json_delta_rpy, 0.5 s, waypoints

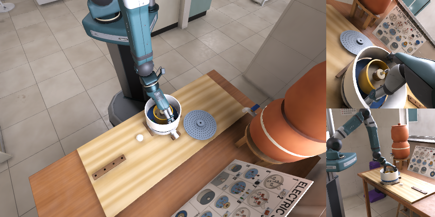R 366 339 98, 0 0 -100, 69 72 0, 96, tips 18 -18 118, 21 128 108, 4 123 114. Base. Camera 732 419 748, -51 -10 -86, -23 97 2

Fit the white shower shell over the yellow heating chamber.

{"arm": {"position": {"x": 0.1, "y": -0.7, "z": -11.3}, "rotation": {"roll": 0.1, "pitch": 0.1, "yaw": 0.1}, "thumb": {"thumb_x": 7.9, "thumb_y": -39.1, "thumb_z": -39.2}, "index": {"index_x": 3.8, "index_y": 10.0, "index_z": -7.8}, "middle": {"middle_x": -8.0, "middle_y": 31.0, "middle_z": -26.0}}}
